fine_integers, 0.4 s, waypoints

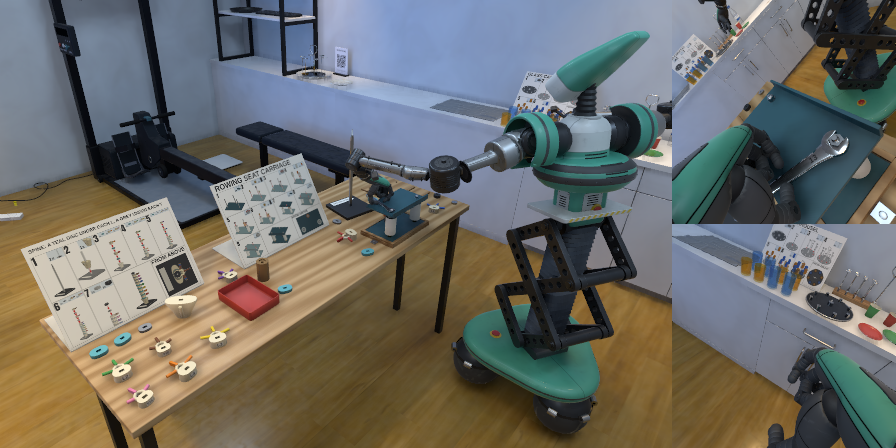R 546 -363 169, 27 22 -94, 64 -77 1, 34, tips 16 13 110, 15 80 110, 6 44 74, -10 40 66, -21 39 60. L 310 606 117, 0 -1 -100, -18 98 -1, 9, tips 18 -30 106, 18 -64 108, 7 -43 74, -10 -40 66, -21 -39 60. Base. Camera -1167 1261 940, 83 -27 -49, -30 -95 1
54638,-36277,16922,-28077,-10141,-5039,3395,1554,1295,10971,1525,8001,11028,610,4377,7445,-997,4003,6595,-2105,3935,5956,31010,60637,11743,-2913,31245,-114,905,1774,-2961,10637,1758,-6433,10753,655,-4299,7433,-972,-3985,6596,-2101,-3915,5977,0,0,0

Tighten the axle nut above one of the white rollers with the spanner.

54645,-36255,16929,-28078,-10140,-5035,3401,1558,1303,10967,1515,7986,11023,629,4368,7480,-1002,4011,6521,-2147,3926,5893,31071,60018,11596,-1482,31481,-21,935,1767,-2881,10632,1787,-6428,10760,653,-4308,7408,-977,-4029,6567,-2077,-3917,5992,-8,2,1
